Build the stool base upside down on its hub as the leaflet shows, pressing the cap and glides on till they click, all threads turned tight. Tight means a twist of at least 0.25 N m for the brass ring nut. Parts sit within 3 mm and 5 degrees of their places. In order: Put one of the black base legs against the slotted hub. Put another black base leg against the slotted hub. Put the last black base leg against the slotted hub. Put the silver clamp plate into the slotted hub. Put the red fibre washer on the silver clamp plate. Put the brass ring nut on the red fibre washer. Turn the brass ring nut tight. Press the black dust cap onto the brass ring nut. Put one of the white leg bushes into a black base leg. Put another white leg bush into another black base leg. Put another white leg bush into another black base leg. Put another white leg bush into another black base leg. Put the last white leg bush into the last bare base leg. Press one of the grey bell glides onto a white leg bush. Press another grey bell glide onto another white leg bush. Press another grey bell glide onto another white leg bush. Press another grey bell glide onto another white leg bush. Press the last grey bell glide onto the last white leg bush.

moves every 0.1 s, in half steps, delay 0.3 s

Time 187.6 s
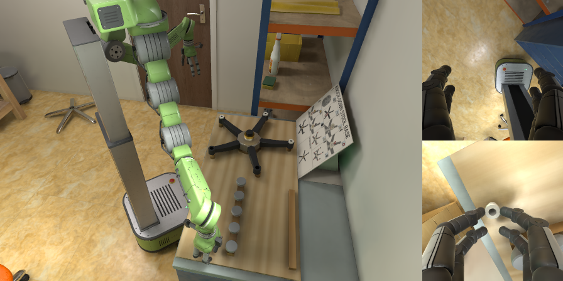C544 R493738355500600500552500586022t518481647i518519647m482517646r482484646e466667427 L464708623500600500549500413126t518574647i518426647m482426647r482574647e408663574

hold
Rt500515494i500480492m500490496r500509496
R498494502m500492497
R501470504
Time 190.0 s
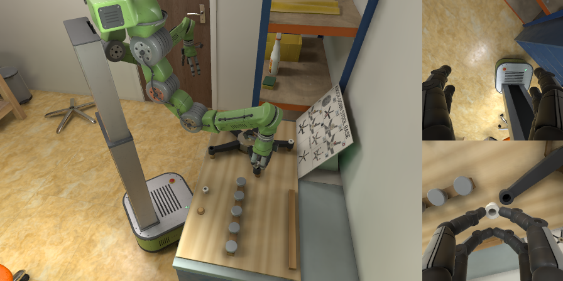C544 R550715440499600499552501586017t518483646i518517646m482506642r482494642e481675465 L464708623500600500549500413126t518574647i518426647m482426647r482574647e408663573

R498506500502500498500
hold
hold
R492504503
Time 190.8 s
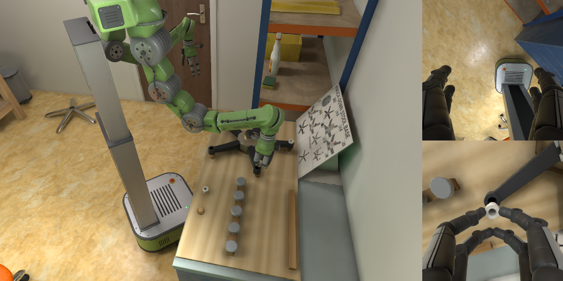C544 R551721444500600500552500586017t518483646i518517646m482506642r482494642e480677467 L464708623500600500549500413126t518574647i518426647m482426647r482574647e408663573

R498512500
R498514500
R498516500
R498514500
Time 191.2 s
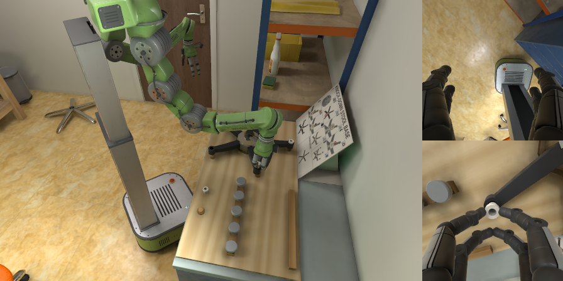C544 R550724444500600500552500586017t518483646i518517646m482506642r482494642e479678467 L464708623500600500549500413126t518574647i518426647m482426647r482574647e408663573

R496510499
R496506501
hold
hold
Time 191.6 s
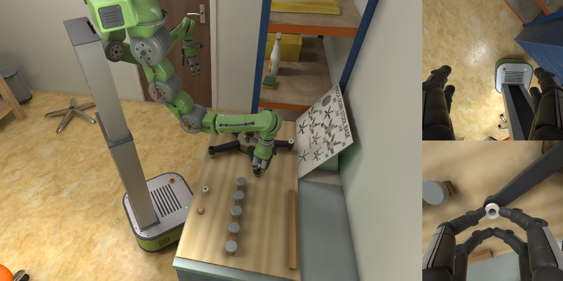C544 R550728444500600500552500586017t518483646i518517646m482506642r482494642e478679467 L464708623500600500549500413126t518574647i518426647m482426647r482574647e408663573

hold
Rt500513495i500483494m500493497r500507497
Rt500506498i500492498m500497499r500503499
Rt500499500i500499500m500501500r500499500
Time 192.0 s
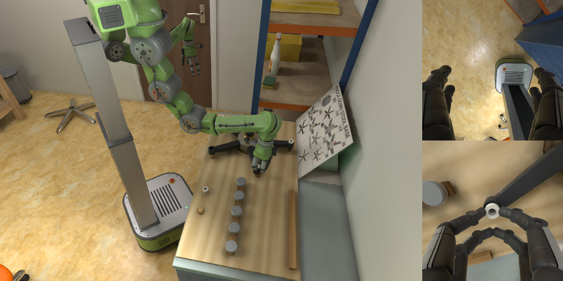C544 R550728444500600500552500586017t518483646i518517646m482506642r482494642e478679467 L464708623500600500549500413126t518574647i518426647m482426647r482574647e408663573

Ri500501500
Rt500498500m500502500r500498500
Rt500498500i500502500m500502500r500498500
Rt500496500i500503499m500504500r500496500
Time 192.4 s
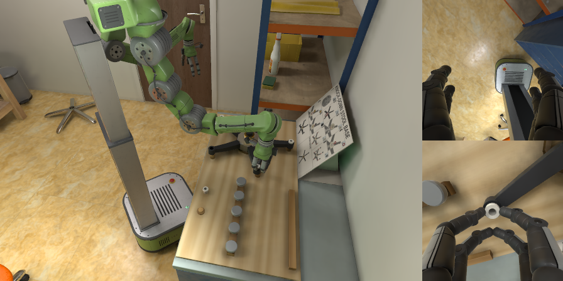C544 R550728444500600500552500586021t518482646i518518647m482508643r482493643e478679467 L464708623500600500549500413126t518574647i518426647m482426647r482574647e408663573

Rt500491500i500510500m500515502r500485502
Rt500486500i500515500m500522503r500478503
Rt500489500i500512500m500520503r500480503
Rt500494500i500507500m500513502r500486502
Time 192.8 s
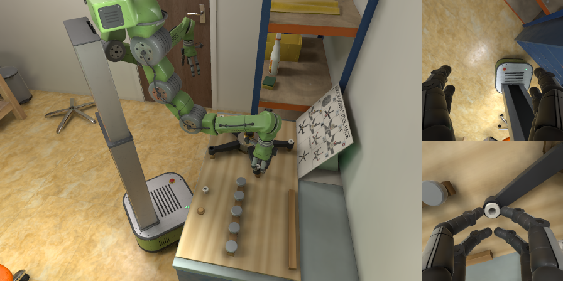C544 R550728444500600500552500586029t518477647i518522646m482513643r482488643e478679467 L464708623500600500549500413126t518574647i518426647m482426647r482574647e408663573

hold
hold
Rm500502500
R498496500
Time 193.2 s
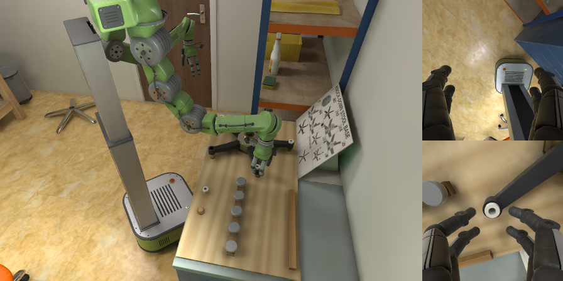C544 R550728444500600500552500586051t518466647i518534646m482532646r482468646e478679467 L464708623500600500549500413126t518574647i518426647m482426647r482574647e408663573

R498478500
R498456500
R496450501
R496458501
R498472500
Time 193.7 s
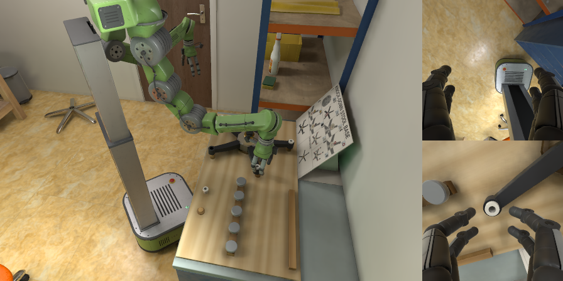C544 R551723444500600500552500586052t518466647i518534646m482534646r482467646e479678467 L464708623500600500549500413126t518574647i518426647m482426647r482574647e408663573

hold
hold
hold
B496504500
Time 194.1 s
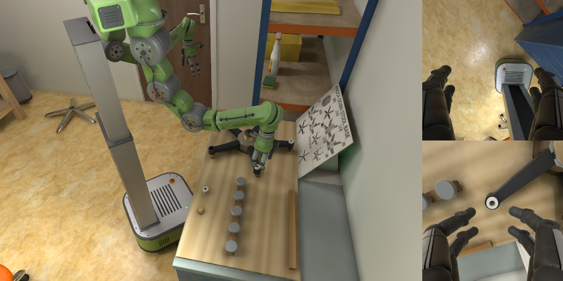C544 R550717444500600500552500586052t518466647i518534646m482534646r482467646e480676467 L464708623500600500549500413126t518574647i518426647m482426647r482574647e408663573

B486512500
B475521499
B465529499
B460535499
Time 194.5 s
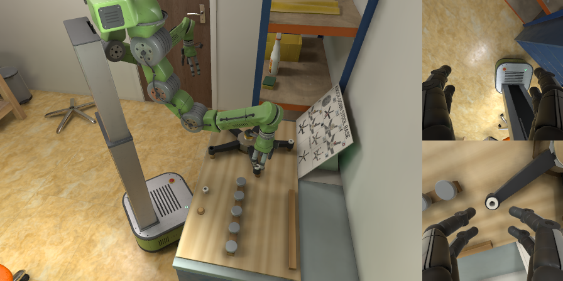C544 R549718444499600500552500586052t518466647i518534646m482534646r482467646e477676467 L462708624499600500549501413126t518574647i518426647m482426647r482574647e405663574

B458537499
B460535498
B466529498
B476521499
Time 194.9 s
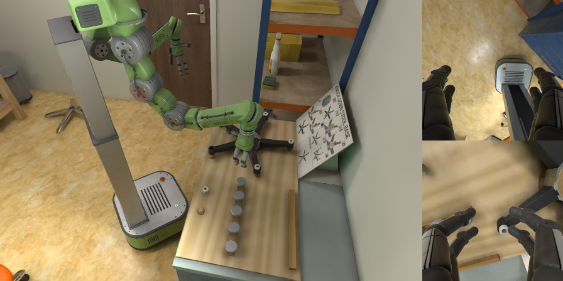C544 R524717448501600500552500585052t518466647i518534646m482534646r482467646e455677472 L439707628500600500549500413126t518574647i518426647m482426647r482574647e383663578

B487511500
hold
hold
hold
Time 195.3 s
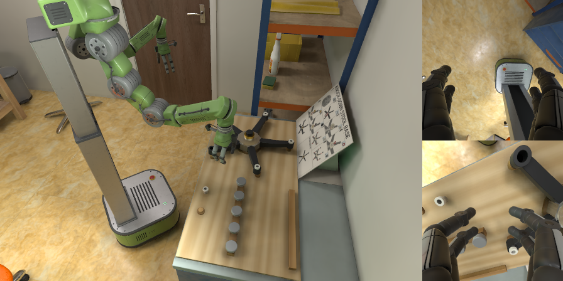C544 R509716451501600500552500585052t518466647i518534646m482534646r482467646e441676474 L424707631501600500548500412126t518574647i518426647m482426647r482574647e370663582

R498498500
hold
hold
hold
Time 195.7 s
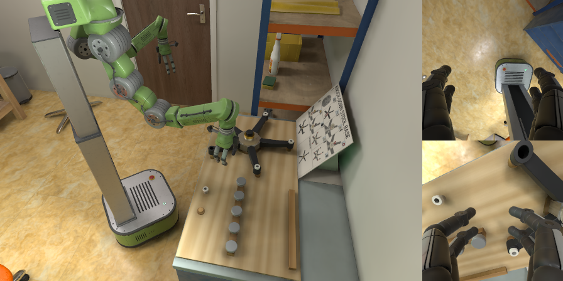C544 R512718450500600500552500585052t518466647i518534646m482534646r482467646e441676474 L427708631499600500548500412126t518574647i518426647m482426647r482574647e370663581

hold
hold
hold
R498504500 L498504500
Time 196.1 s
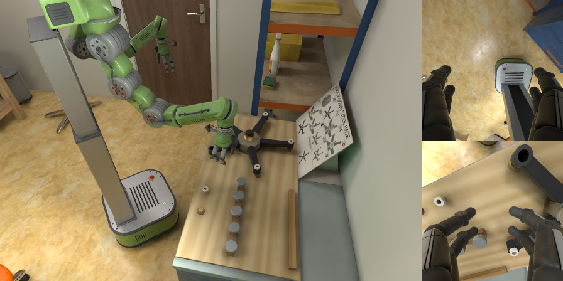C544 R511717451500600500552500585052t518466647i518534646m482534646r482467646e441676474 L425708631500600500548500412126t518574647i518426647m482426647r482574647e370663581

R496514499e500518500 L496516501e500518500
R496524499e502530500 L494526501e500530500
R496524501e502530500 L496526499e500530500
R498512502 L498514500
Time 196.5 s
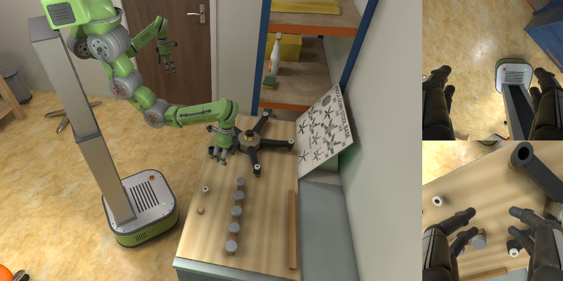C544 R511719451500600500552500585052t518466647i518534646m482534646r482467646e441678474 L426709631500600500548500412126t518574647i518426647m482426647r482574647e370664581

hold
hold
hold
hold
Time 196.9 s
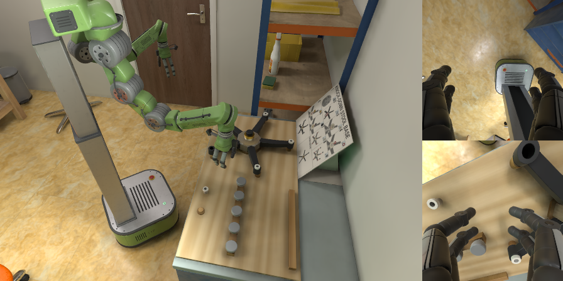C544 R511723451500600500552500585052t518466647i518534646m482534646r482467646e441682474 L426713631500600500548500412126t518574647i518426647m482426647r482574647e370668581

R487504482
R476508461
R462506439
R453500420
R447498411
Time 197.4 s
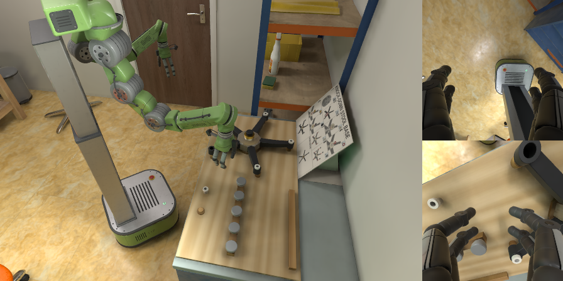C544 R509723448500600500552500585052t518466647i518534646m482534646r482467646e439682473 L426713631500600500548500412126t518574647i518426647m482426647r482574647e370668581

R448500413
R456512428
R467522445
R479526469
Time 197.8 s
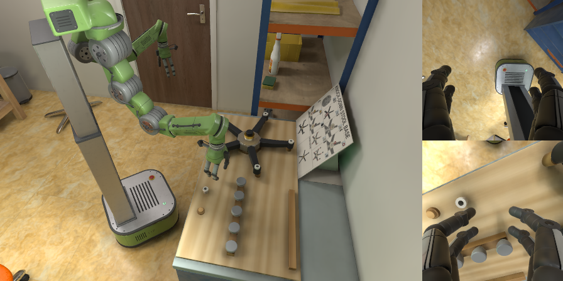C544 R500724431501600501552499585052t518466647i518534646m482534646r482467646e435682468 L426713631500600500548500412126t518574647i518426647m482426647r482574647e370668581

R490524487
R495516497
hold
hold
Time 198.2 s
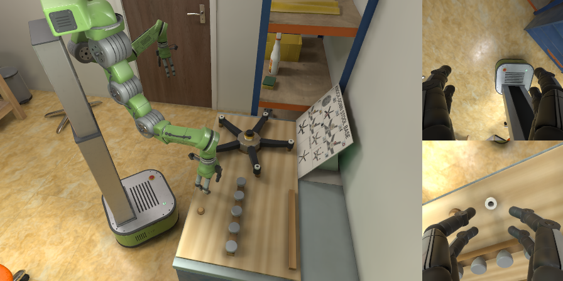C544 R494729421500600501552499585052t518466647i518534646m482534646r482467646e433683466 L426713631500600500548500412126t518574647i518426647m482426647r482574647e370668581

hold
hold
R498514502t500503500i500497500m500497500r500502500
R499530504t500508500i500492500m500492500r500508500
R498532502t500512500i500488500m500488500r500512500
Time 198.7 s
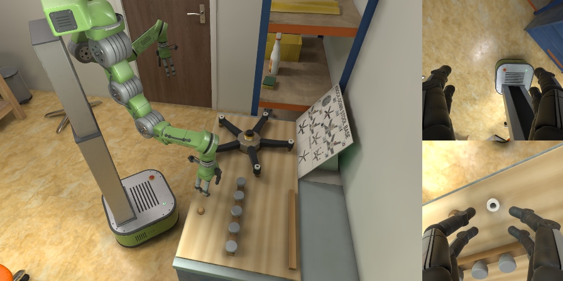C544 R493730420500600500552500585052t518466647i518534646m482534646r482467646e433684466 L426713631500600500548500412126t518574647i518426647m482426647r482574647e370668581

R498526500t500512500i500488500m500488500r500512500
R498516500t500512500i500488500m500488500r500512500
R498506500t500503499i500497499m500496499r500503499
Rt500507498i500490497m500490497r500510497
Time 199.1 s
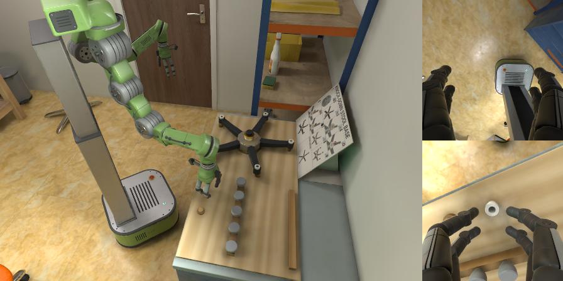C544 R494736421500600500552500585034t518475647i518525646m482526647r482475646e433685466 L426713631500600500548500412126t518574647i518426647m482426647r482574647e370668581

Rt500511495i500484494m500484494r500515494
Rt500514495i500481493m500482493r500518493
Rm500488495r500512495
Rt500514495i500481493m500493497r500508497
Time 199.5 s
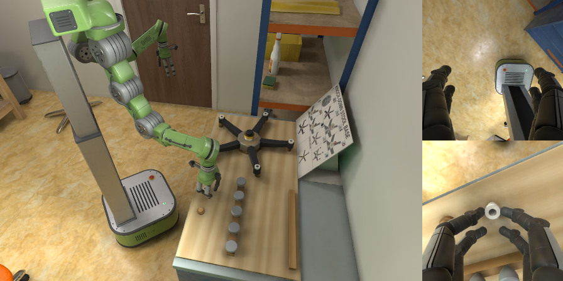C544 R494738421500600500552500585020t518482646i518518646m482515645r482485645e432685467 L426713631500600500548500412126t518574647i518426647m482426647r482574647e370668581

hold
hold
hold
R496474503
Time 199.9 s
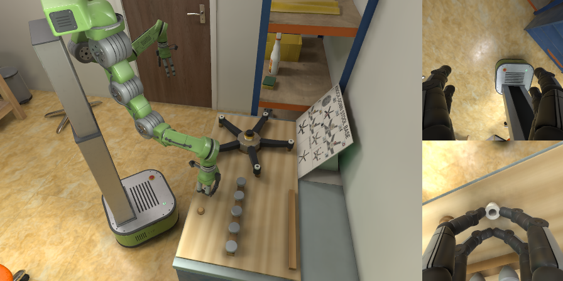C544 R494738421500600500552500585018t518484646i518518646m482506642r482494642e432685467 L426713631500600500548500412126t518574647i518426647m482426647r482574647e370668581

R497446507
R502422526
R504410548
R508418576
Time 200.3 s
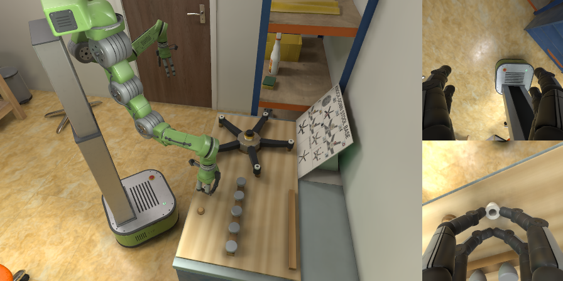C544 R494733421500600500552500585018t518484646i518518646m482506642r482494642e432684467 L426713631500600500548500412126t518574647i518426647m482426647r482574647e370668581

R513434597
R514460611500500502500
R515482619
R515494619
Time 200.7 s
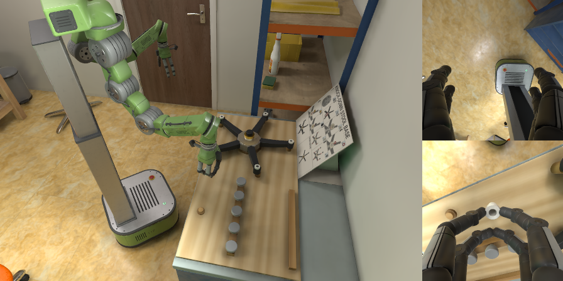C544 R496716436501600499552500585018t518484646i518518646m482506642r482494642e432681471 L426713631500600500548500412126t518574647i518426647m482426647r482574647e370668581

R512500616
R510512602
R509522582
R506528550
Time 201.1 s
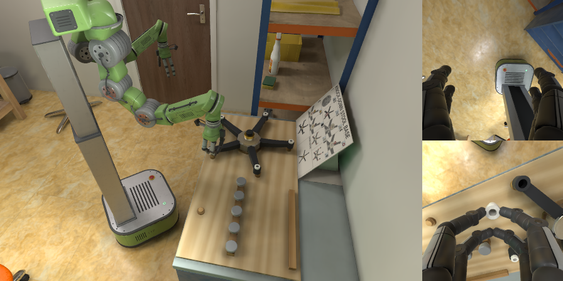C544 R500714461500600499552501585018t518484646i518518646m482506642r482494642e430679480 L426713631500600500548500412126t518574647i518426647m482426647r482574647e370668581

R501528520
R499518504
Re484470503
hold
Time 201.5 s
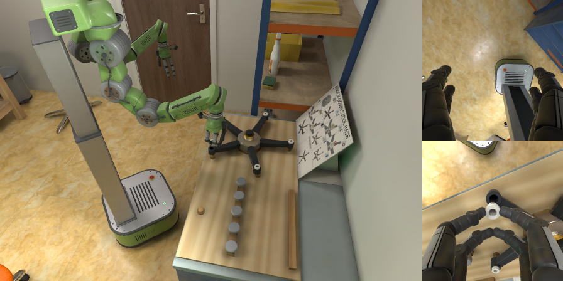C544 R501719473500600499552501585018t518484646i518518646m482506642r482494642e430683483 L426713631500600500548500412126t518574647i518426647m482426647r482574647e370668581

R496498501
R496500503
R492506503
R486510504502500498500
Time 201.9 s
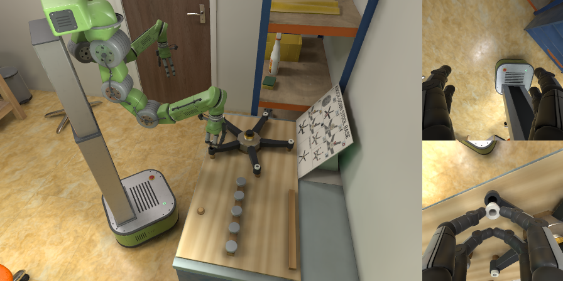C544 R501720473500600500552500585018t518484646i518518646m482506642r482494642e430684483 L426713631500600500548500412126t518574647i518426647m482426647r482574647e370668581

R488512504
R496512501500500500500
R498512500
R498514500
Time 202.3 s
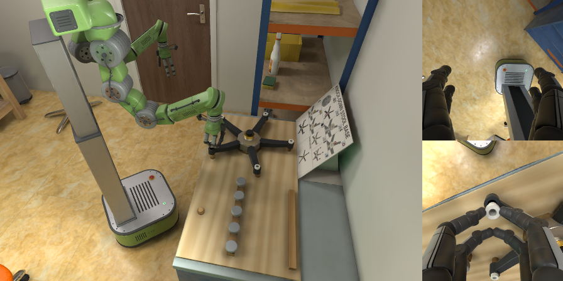C544 R500722474501600500552499585018t518484646i518518646m482506642r482494642e427686483 L426713631500600500548500412126t518574647i518426647m482426647r482574647e370668581

R498514500
R498516500
R498514498
R498510498
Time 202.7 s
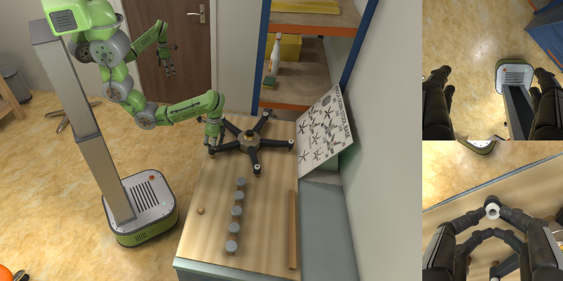C544 R500725474500600500552500585018t518484646i518518646m482506642r482494642e427687483 L426713631500600500548500412126t518574647i518426647m482426647r482574647e370668581

R498506500
hold
hold
hold
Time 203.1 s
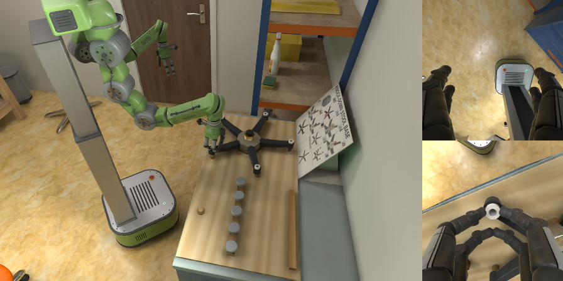C544 R500728474500600500552500585018t518484646i518517646m482506642r482494642e426688483 L426713631500600500548500412126t518574647i518426647m482426647r482574647e370668581

Rt500507498i500490497m500496499r500503499
Rt500499500i500499500m500499500r500501500
Ri500501500m500501500r500499500
Rt500499500i500502500m500502500r500498500
Rt500499500i500503500m500502500r500498500
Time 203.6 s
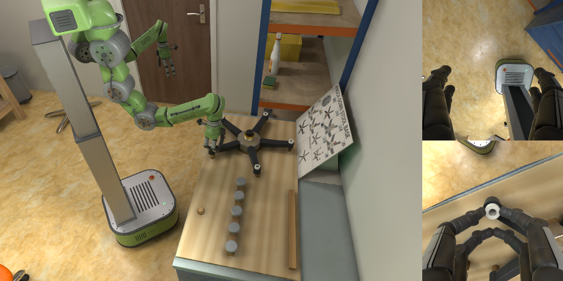C544 R500728474500600500552500585019t518483647i518518646m482507643r482494642e426688483 L426713631500600500548500412126t518574647i518426647m482426647r482574647e370668581

Rt500498500i500503500m500503500r500497500
Rt500492500i500508500m500513502r500487502
Rt500487500i500513500m500520503r500479503
Rt500485500i500516500m500523503r500476503
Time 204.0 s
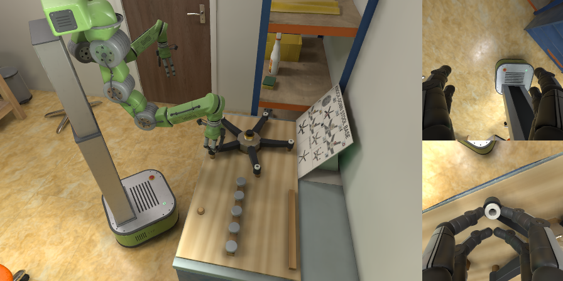C544 R500728474500600500552500585024t518481647i518521646m482509643r482492642e426688483 L426713631500600500548500412126t518574647i518426647m482426647r482574647e370668581

Ri500510500m500517502r500482502
Rm500511501
Rt500498500r500495501
hold
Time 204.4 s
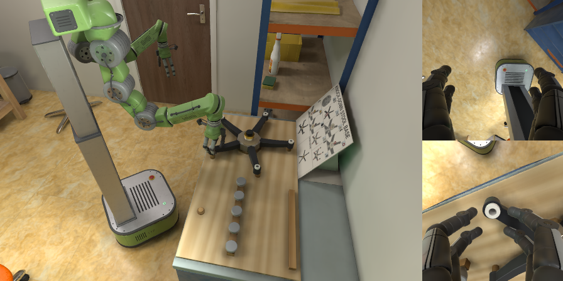C544 R500728474500600500552500585054t518465647i518535646m482532646r482468646e426688483 L426713631500600500548500412126t518574647i518426647m482426647r482574647e370668581

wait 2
R498496498
R499484496500502500500
R504462489500504500500
R521454464500512500500
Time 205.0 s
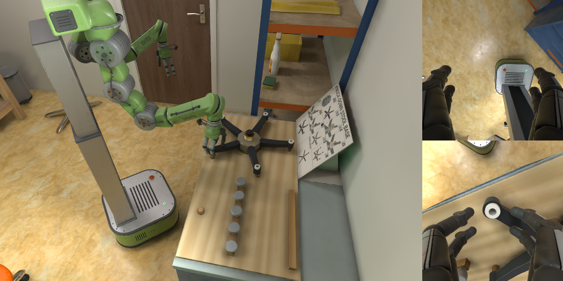C544 R500728474500600500552500585057t518463647i518536646m482537646r482463647e426688483 L426713631500600500548500412126t518574647i518426647m482426647r482574647e370668581

R544466430500526500500
R560482403500536500500
R566492394500540500500
R566496390500540500500e571460450 Le500502500
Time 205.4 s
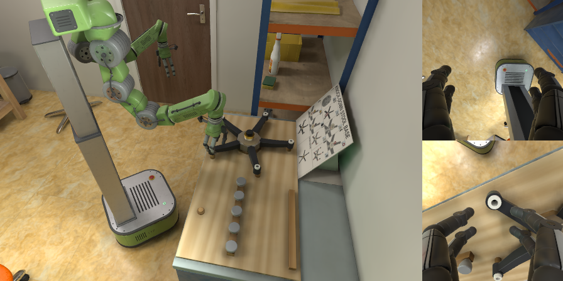C544 R503721469500600500558500581057t518463647i518536646m482537646r482463647e434684480 L426713631500600500548500412126t518574647i518426647m482426647r482574647e370668581

R566498390500540498500
R559502401498538498500
R549510415498532498500
R535518440497522496500
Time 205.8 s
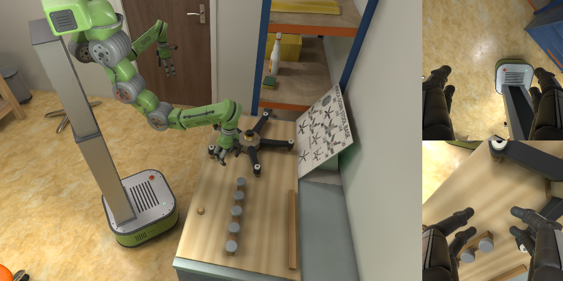C544 R518720445499600501579500561057t518463647i518536646m482537646r482463647e450676469 L426713631500600500548500412126t518574647i518426647m482426647r482574647e370668581

R519528469497512496500
R506524489497506496500
R500512500
hold
